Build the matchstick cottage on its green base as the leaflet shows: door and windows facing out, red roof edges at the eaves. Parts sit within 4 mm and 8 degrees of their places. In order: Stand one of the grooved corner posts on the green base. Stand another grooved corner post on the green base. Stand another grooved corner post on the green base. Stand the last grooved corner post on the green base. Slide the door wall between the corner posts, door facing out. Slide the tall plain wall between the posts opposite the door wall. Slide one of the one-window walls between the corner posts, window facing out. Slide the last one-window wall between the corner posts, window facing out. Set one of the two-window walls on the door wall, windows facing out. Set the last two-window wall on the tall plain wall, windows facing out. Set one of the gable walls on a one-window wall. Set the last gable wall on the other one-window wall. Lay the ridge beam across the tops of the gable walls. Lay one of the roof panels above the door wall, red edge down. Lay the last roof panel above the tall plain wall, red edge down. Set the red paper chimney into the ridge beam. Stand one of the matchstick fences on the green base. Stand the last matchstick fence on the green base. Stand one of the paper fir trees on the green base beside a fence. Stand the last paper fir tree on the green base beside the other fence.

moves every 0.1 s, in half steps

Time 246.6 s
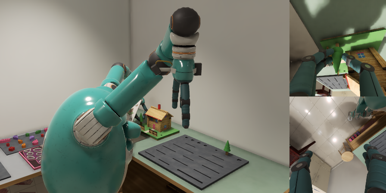C516 R524564439500600500500500600126t500425646i512574647m488574647e514541503 L492677728516594469590499543019t500519646i512482647m488482646e460585686

L502504496
L502504496
L501504499
L500508500
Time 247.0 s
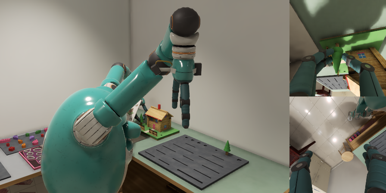C516 R523564439500600500500500600126t500425646i512574647m488574647e514541503 L493678727516594469590499543019t500518646i512482647m488482646e460585686

L499512501
L499512501
L500510500
L501500499i500504498
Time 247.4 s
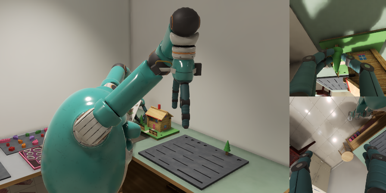C516 R523564439500600500500500600126t500425646i512574647m488574647e514541503 L492679728516594469590499543017t500517645i512483647m488482646e460586686

L501498499
hold
hold
hold
